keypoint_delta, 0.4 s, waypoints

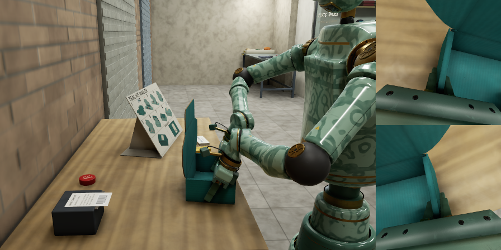R 102 500 1160, -46 88 7, 16 1 99, 10. L 66 500 928, -45 89 6, 15 1 99, 9. Base. Camera 525, 0 27 96, 100 0 0

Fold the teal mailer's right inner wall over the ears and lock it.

R501514500499501508499500499 L502500500493498491496498509
